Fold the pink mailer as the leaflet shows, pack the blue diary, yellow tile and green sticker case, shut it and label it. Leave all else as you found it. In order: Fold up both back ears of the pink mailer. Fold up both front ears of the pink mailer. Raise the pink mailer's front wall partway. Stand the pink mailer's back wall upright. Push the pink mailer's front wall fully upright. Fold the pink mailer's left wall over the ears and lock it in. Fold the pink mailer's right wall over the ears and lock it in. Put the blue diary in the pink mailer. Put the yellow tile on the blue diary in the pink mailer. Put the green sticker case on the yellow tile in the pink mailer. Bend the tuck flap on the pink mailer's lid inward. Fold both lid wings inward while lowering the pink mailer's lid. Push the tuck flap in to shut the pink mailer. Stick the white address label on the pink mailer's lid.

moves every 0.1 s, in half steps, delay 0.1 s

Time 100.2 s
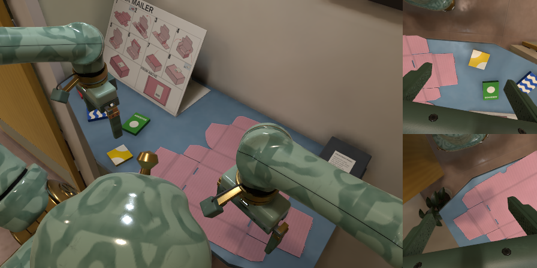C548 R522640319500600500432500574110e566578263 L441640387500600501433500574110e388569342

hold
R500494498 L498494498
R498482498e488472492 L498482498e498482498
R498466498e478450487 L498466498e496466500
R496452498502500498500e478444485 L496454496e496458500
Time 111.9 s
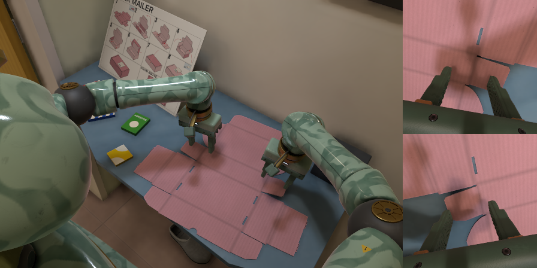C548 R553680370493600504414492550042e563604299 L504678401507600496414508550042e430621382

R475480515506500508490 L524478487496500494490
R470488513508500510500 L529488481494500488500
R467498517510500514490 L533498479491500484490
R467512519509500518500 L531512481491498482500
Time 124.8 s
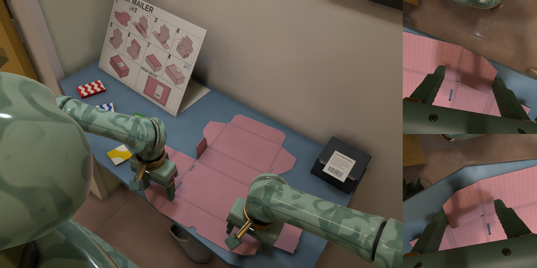C548 R529684331494600504415493552073e576600280 L474683365506600497415507551072e401626385

R461474521502500506487 L535474475496502496488
R461482521504500508500 L535484475494502492500
R463492521506500512463 L535494475490500488473
R467506517509500516500 L531504479488500486500
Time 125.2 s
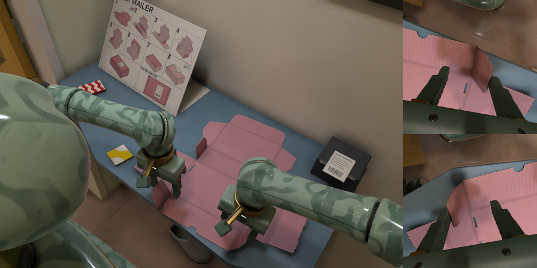C548 R523676335494600504415493552061e574595285 L480675362507600497415507552061e408622387

R473516515511500520485 L525514483487500484486
R478526513511500522500 L523524485487500482500
R476532513513500520500 L525532483487500480500e477556479
R475540515513500520500 L523540485487500480500
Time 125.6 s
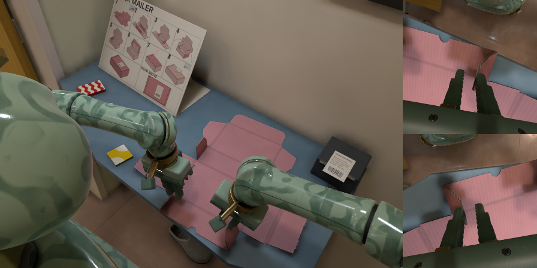C548 R517677338482598510416479551020e575600284 L486676358518598489416521551020e407626385

R477536515513500520500 L520536487487500480500
R484532509513500518500 L514534490489500482500
R492530504511500516500 L510532492491498484500
R496518502 L504518496494498490500
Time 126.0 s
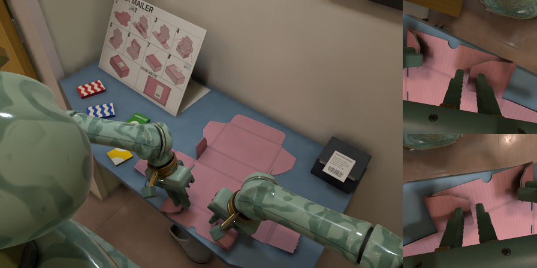C548 R513686341468593519421463548020e576611280 L491684355532593480421537548020e402638380

R500502500 L498504500500500498500
R504486496496500494500 L494486502504500506500
R508466494492500488500 L492466504508500512500
R504448494489500484500 L494448502509502516500
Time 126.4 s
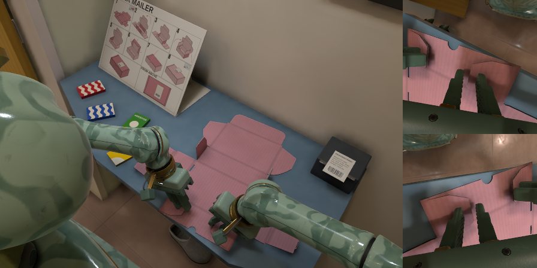C548 R513687341466592521421460547020e576612278 L491685355534592479422540547020e401639379

R502440496487500482510 L496440502511502520510
R518438495489500482500 L488436514511500518500
R534444491491500484500 L477440525509500516500
R524464493494500490500 L483464519
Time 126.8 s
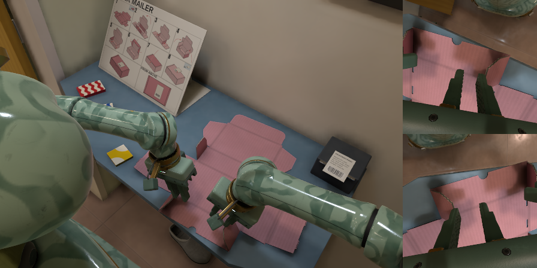C548 R515674340478597513417475550030e575599283 L489673357522597487417526550020e408627385

hold
hold
L500498500
hold
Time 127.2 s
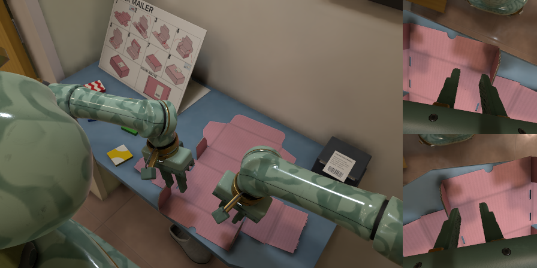C548 R518669340483598511416480551030e575595283 L487668360518598489416521551030e408622387

hold
hold
R505500522508472498508 L494502502506528502509
R510500546514444494515 L488504504510558502518
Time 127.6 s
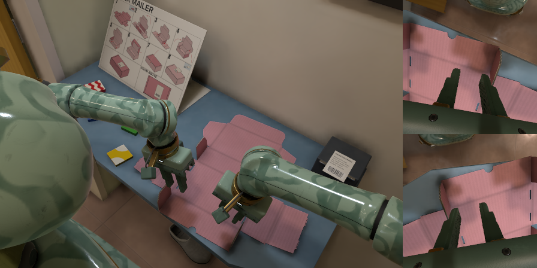C548 R518669340482598511415479548030e575595283 L487668360517598489418520554030e408622387

R510502552516436493500 L486504504510566500500e504510496
R510502554518434493508 L486504504510568500509e504512496
R510500552518436493500 L486504504510568502500e506508498
R508502552518436493507 L488504504510566502509e506506498
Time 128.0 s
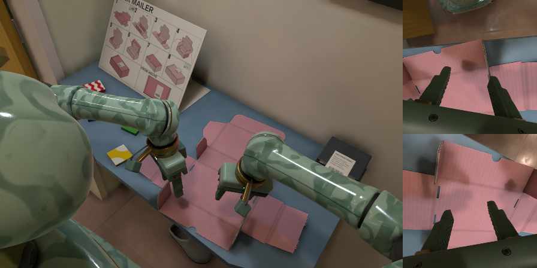C548 R521670352481597514402481498053e573600287 L484669361510599490455514588057e409623386

R500508552518436493500 L488504504510566502500e506506498
R490514550518434493508 L486502506510568502510e504506496
R477522537518434493500 L486502506510566500500
R467528529518436493507 L486504504510566500509
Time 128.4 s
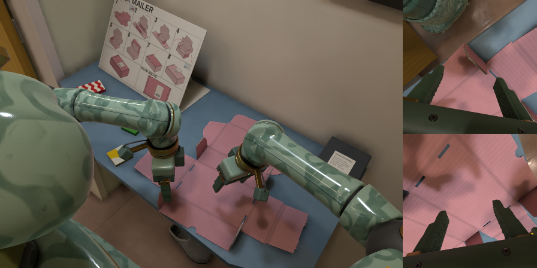C548 R520672363477596515415488449068e569606292 L481670362504600493505506600076e410625386

R461530523518436495500 L486504504510566502500
R463526519518440495500 L488502504510562502500
R478516511512462496500 L492502502506538500500
R492504504
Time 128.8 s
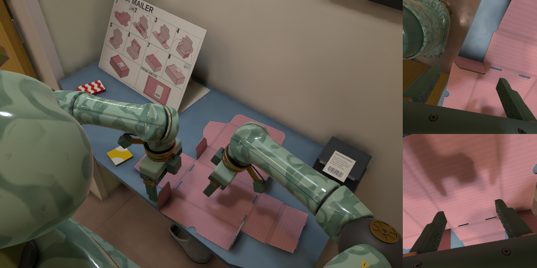C548 R512679368474595515447499415075e563615297 L478671363500600500550500586085e410626385

hold
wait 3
R500498498
hold
hold
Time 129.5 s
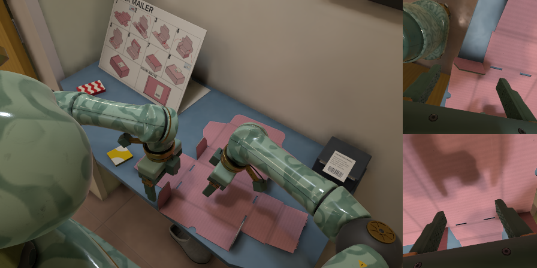C548 R512679368473595516448500415075e563615298 L478671363500600500551500586085e410626385

hold
R490536502 L500524500e498524492
R484570503 L500550502e497544484
R490566504e484534505 L500560502502502500500e495546480
R498546502 L502554502502502500500e497540480
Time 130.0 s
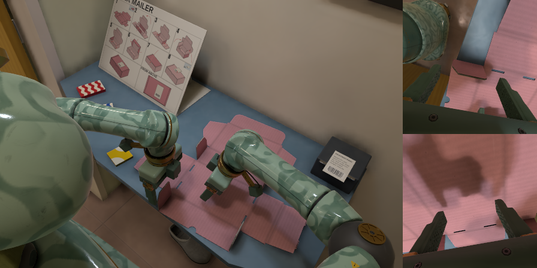C548 R510689368473595516448499414075e560622299 L478678363500600500552500586085e409634382

R500524498 L506532508
L509510516
R500522498500500498500 L511490520
L513478518
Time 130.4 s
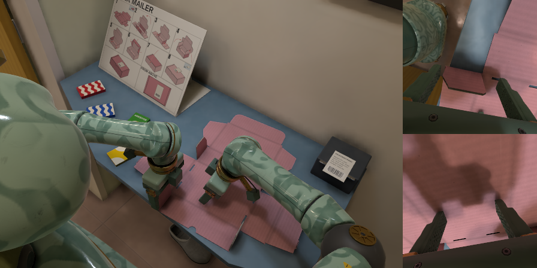C548 R510690369473595516448500415075e559622299 L479684365500600500552500585085e409637380

L513474522
L517474529
L521474535
L523478541
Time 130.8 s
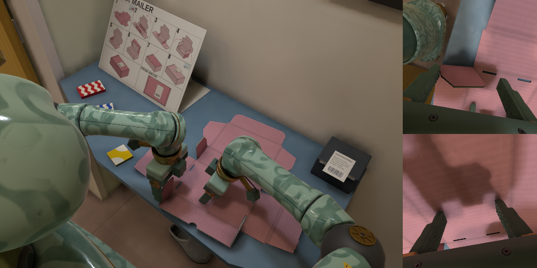C548 R510690369473595516448500415075e559622299 L481679368499600499553501585087e411633382

L525486543
L525494543
L523504543
L523510541
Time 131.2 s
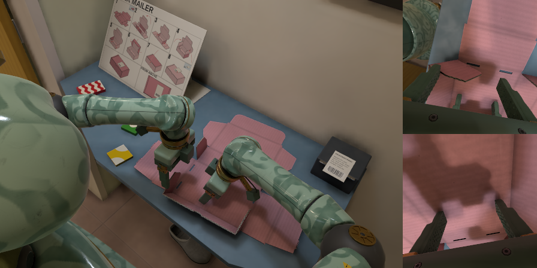C548 R510690369473595516448500415075e559622299 L487674376499600499552502585086e416629383

L513512526
L502512508
L488504486
L475494465e478504503
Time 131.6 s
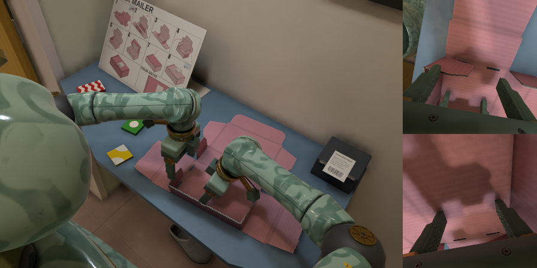C548 R510690369473595516448500415075e559622299 L489674380499600499552501585085e417629383

L471480457
L477466463
L504472506
L532484553
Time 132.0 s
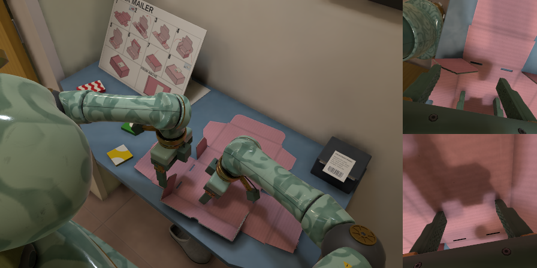C548 R510690369473595516448500415075e559622299 L483669372500600501552499585085e413626385

L546490574
L548492576e542498491
L548498576e549502486
L547508578e553502484
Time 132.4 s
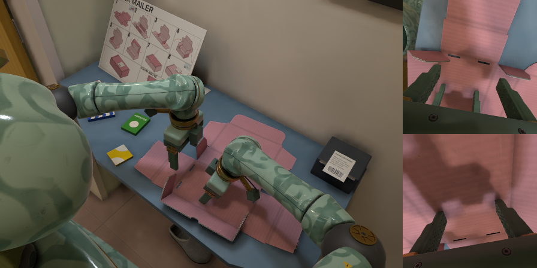C548 R510690369473595516448500415075e559622299 L492666386500600500552500585085e421624384

L548518576
L544526569
L527518543
L508506514
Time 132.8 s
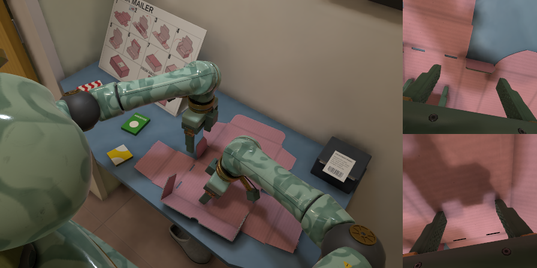C548 R510690369473595516448500415075e559622299 L502670402499600499552501585085e434624380

hold
hold
hold
hold
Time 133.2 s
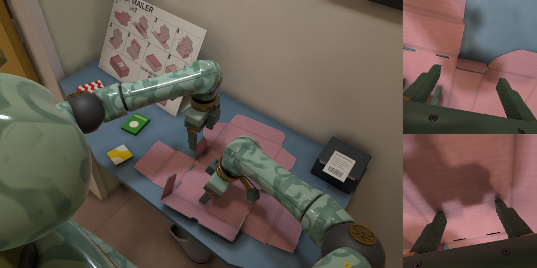C548 R510690369473595516448500415075e559622299 L503670403500600501552500585085e435624379

hold
L502502502
hold
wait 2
L500526502
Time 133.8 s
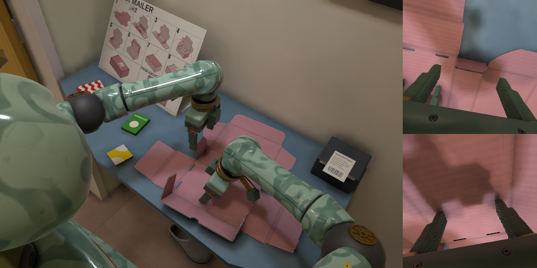C548 R510690369473595516448500415075e559622299 L503671403500600501552500585085e435624379

L498550500
L498560500
L498554500
L494534492
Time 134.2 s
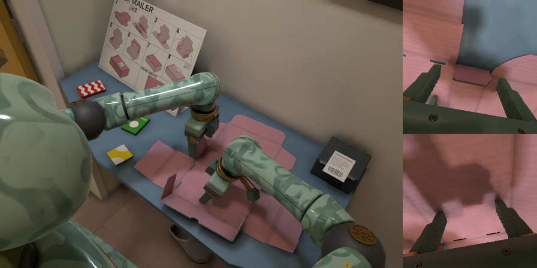C548 R510690369473595516448500415075e559622299 L503681403500600500552500585085e435629378

L490510486
L488490486
L489480484498500500500
L487476478
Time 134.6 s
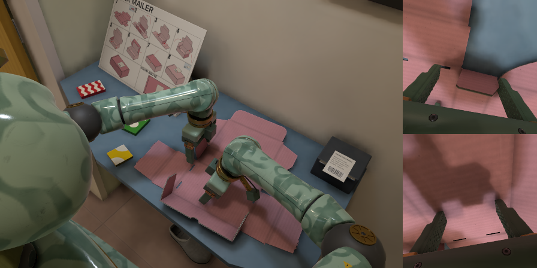C548 R510690369473595516448500415075e559622299 L501682401500600501552499585086e432631378

L485476471
R500522498 L481480467
L479484463496498502500
L481490459496486502500
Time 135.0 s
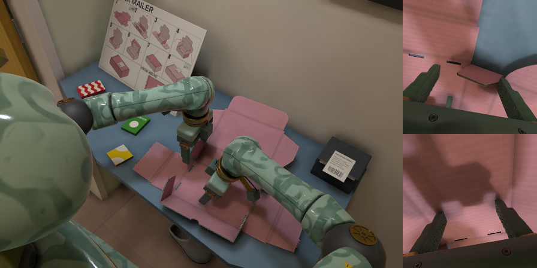C548 R510690369473595516449500414075e559622299 L498676395501600502552498586087e427630380

L485496455494474504500
L487506456494468504500
L487516460494468504500
L489522466492474504500
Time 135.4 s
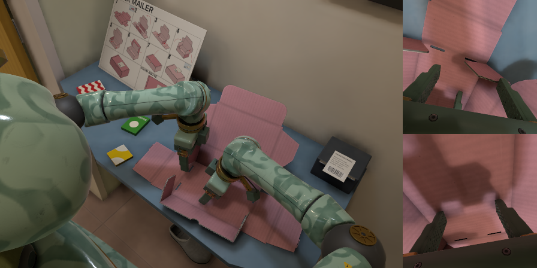C548 R510690369473595516449500414075e559622299 L495673387502600504534496594086e423629382

R504516498 L491526474492480504500
R518486487498502496500 L494526486492488504500
R537450475498502492500
R545420473496502486500 L496524498
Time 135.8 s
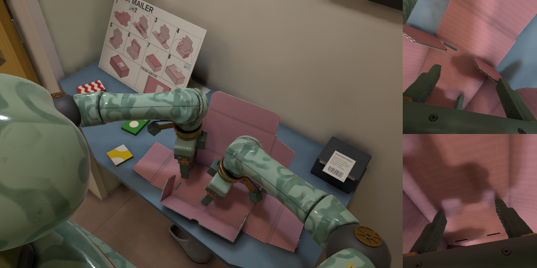C548 R512688366475596515448500414075e561621298 L494674383502600504522496597085e421628382

R547416472493502478504
R541432459491502476500
R540450441489502476503
R537472421489500476500
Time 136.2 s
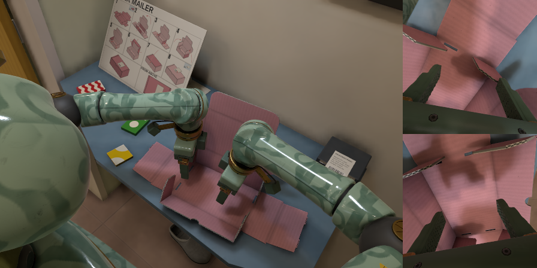C548 R523670356493599511447505415082e569603293 L494674383502600504522496597085e421628383

R529496413489500478503
R522524425492502486500
R518542445
R511530470
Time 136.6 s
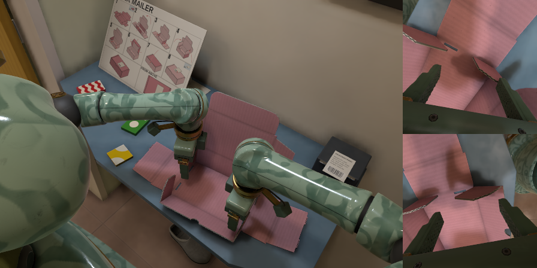C548 R528674340504600507447508415085e574602285 L494674383502600504522496597085e421628383

R502510492
R500502502
hold
hold
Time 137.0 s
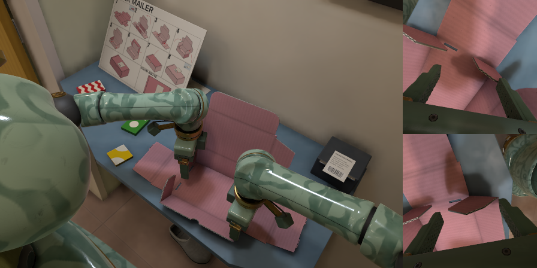C548 R528675338504600506447507415085e574602284 L494674383502600504522496597085e421628383

hold
R502502506
R504502508
hold
R502502502
hold
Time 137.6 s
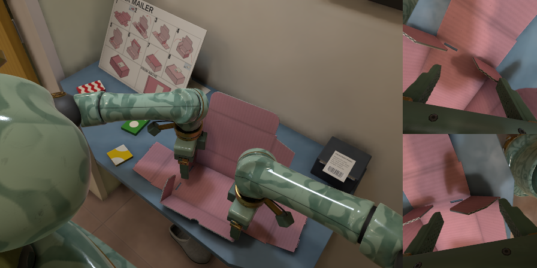C548 R529675339504600506447507415085e574602285 L494674383502600504522496597085e421628383

hold
R506508508500496500495 L496524498
R509512516500494500500 L496524496
R515504525 L496524494
R519496533 L494524494
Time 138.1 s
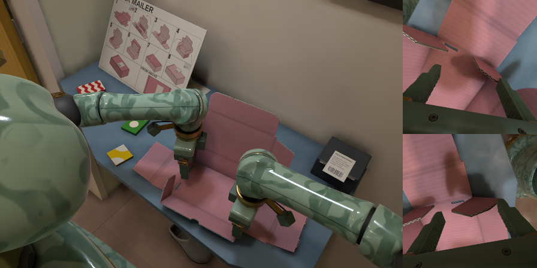C548 R529676340504600506449507414080e574604285 L494674382502600504522496597085e421628383

R521496537 L496524494
R521500537 L496524496
R521506535 L496524496
R523516537 L498522498492500504500
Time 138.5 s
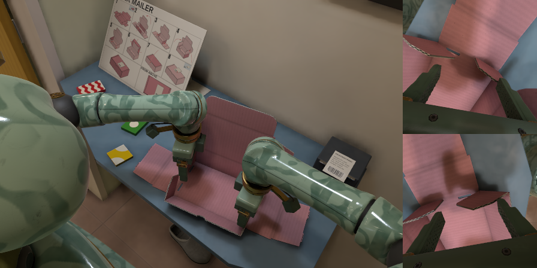C548 R533674347503600505450506414081e572603287 L493674381502600504522496597084e421629383

R523528537496500502500
R521538533492500504497
R515540521496500502500 L500520502
R510538506500500500496 L498516504492498502496
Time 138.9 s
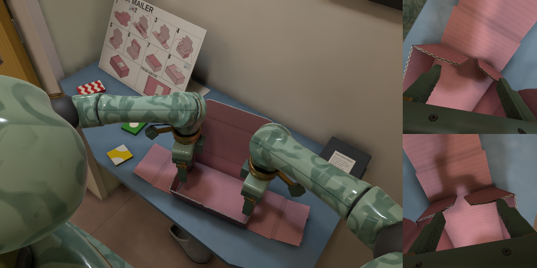C548 R537675353500600500450500414077e569604292 L493674380501600503522496598084e421629382

R506536498 L486494512494492502500
R502534496 L467472521494480500480e468482513
L449474532496456496500e441484516
L433490542500434492481e420490513
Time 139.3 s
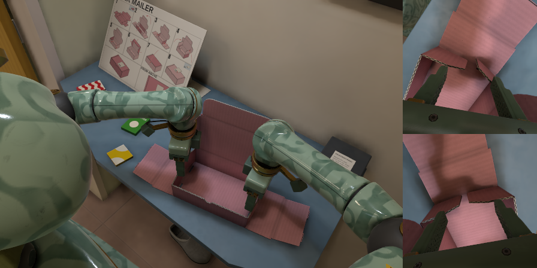C548 R538675355499600498449498414072e569605293 L489672383502600502515498599059e417627384

L426502548502426492500e410492507
L426504548504424492480e412492499
L428514548504424492500
L432524548504424490480
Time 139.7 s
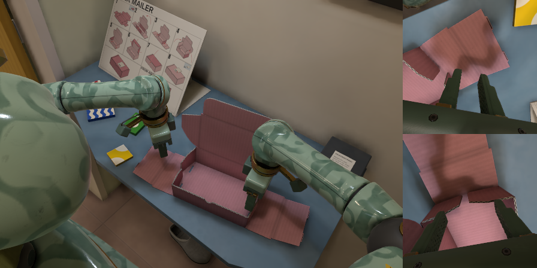C548 R538675355499600499449499414072e569605292 L473671392507600506461497592020e397625385

L440538548502424490500
L449546544502430492500
L471530527502456496500
L492508510
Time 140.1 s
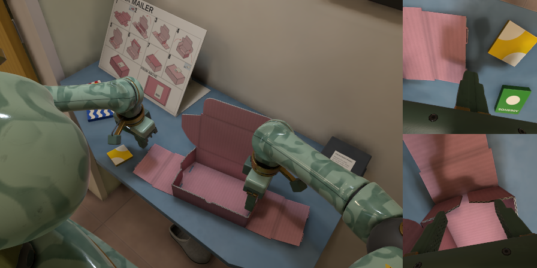C548 R538675355499600499449499414072e569605292 L459679402509599514417500556000e383626382

hold
hold
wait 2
L504500500
L504500498
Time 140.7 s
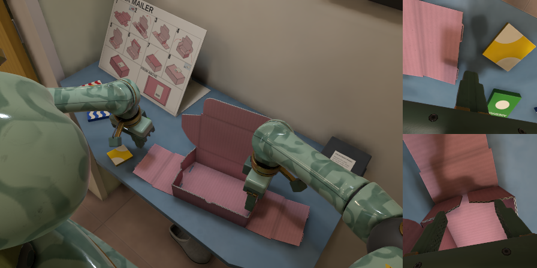C548 R538675355499600499449499414072e569605293 L458680404509599515414500551000e382626382

hold
hold
hold
R500532492502500498497 L500538492500492500500
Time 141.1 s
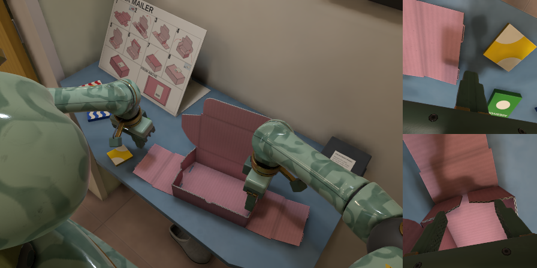C548 R538675355499600499449499414072e569605293 L458680403509599515414500551000e382626382

L501568482500486500500
L509548482500490500500
L514512488
L514482494
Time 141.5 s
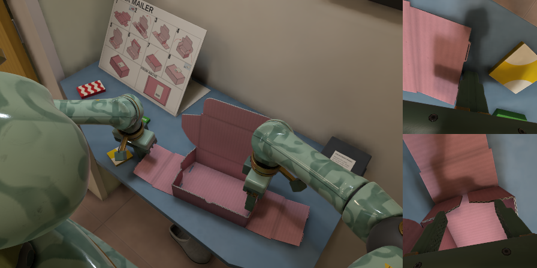C548 R538676355500600499449499414068e569605293 L459689400508599515411500545000e383631380

L510464496
L512460494
L518458493
L533440485504500498500
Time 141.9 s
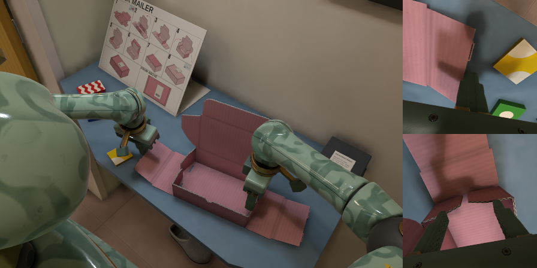C548 R538676355500600499449499414068e569605293 L461682399508598515410500545000e385628382

L549422478508500496515
L563420470516500493500
L573430466524500487520
L571452468527500485500
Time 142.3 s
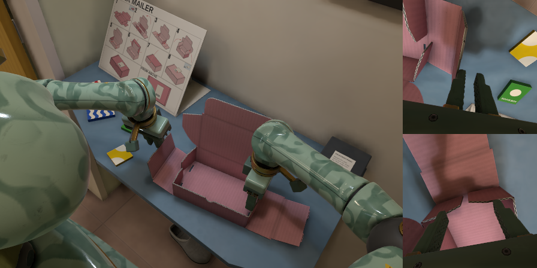C548 R538676355501600499449500414069e569605292 L472666394512596525410500545028e393622386

R494532492 L563470472527500485519
L555488478525500481500e538522495
L547504484523498475518
L541520485519498471500
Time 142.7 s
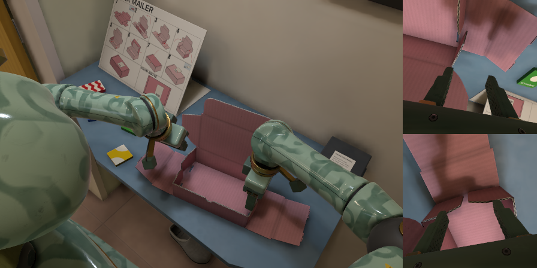C548 R538676355500600499450500414068e569605293 L485660388525586544410503544064e404623386

L537532485513498470506
R498532490502500500500 L524544491503498472500
L512552498495500478496
L506548502493500484500
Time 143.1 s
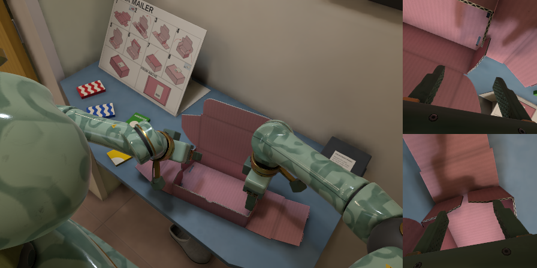C548 R538676355500600499450499414068e569605292 L492668386541576550412519543074e403633382

L508536502496500492484
L512524500504500506500
L516518497509502518494
L514514494511500524500
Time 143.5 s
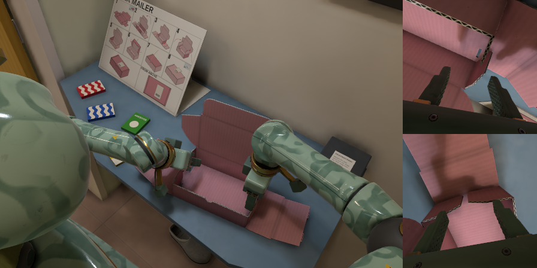C548 R538676355500600499450499414068e569605292 L494675386542576550412520543052e401638380

L510516494511500524494
L506522498513500526500
R500532492 L502528500513500526500e544504493
L498530502511500524500e534504493
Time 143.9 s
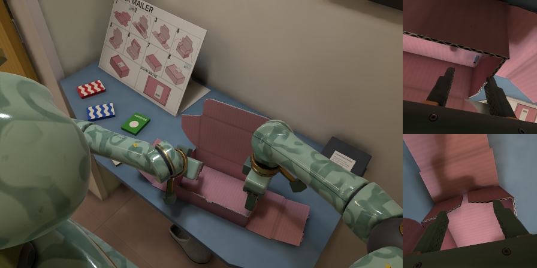C548 R538676355500600499450499414068e569605292 L496680385527578557410498544046e412640379

L494528504511500520500e524506491
L496518502506500512500
L500506500502500504497
hold
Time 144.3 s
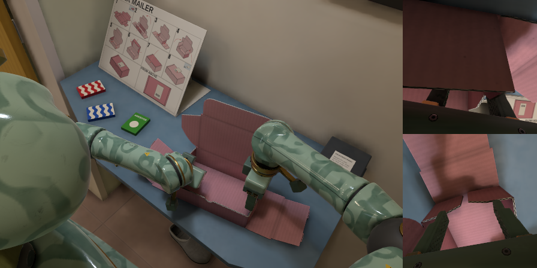C548 R538676355500600499450499414068e569605292 L495684386517577562411485544045e418640377

hold
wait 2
L494460494
L484422487496500500494
L466424499484498503500
